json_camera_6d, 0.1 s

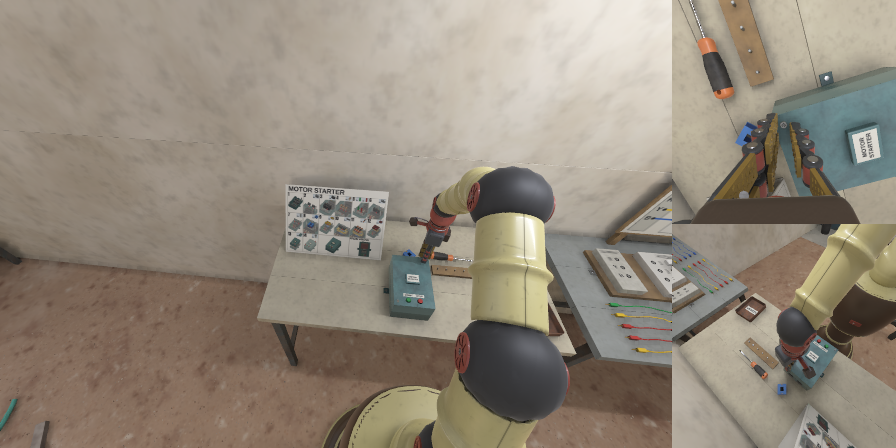R 341 126 1023, 0 67 74, -36 69 -63, 14. Base. Camera 972, 0 -66 -75
{"arm": {"position": [0.341, 0.126, 1.023], "rotation": [0.931, 0.270, -0.244, -0.364, 0.690, -0.626], "gripper": 0.014}, "base": [0.000, 0.000, 0.000]}

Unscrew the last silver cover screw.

{"arm": {"position": [0.344, 0.123, 1.025], "rotation": [0.617, 0.584, -0.527, -0.787, 0.463, -0.409], "gripper": 0.014}, "base": [0.000, 0.000, 0.000]}
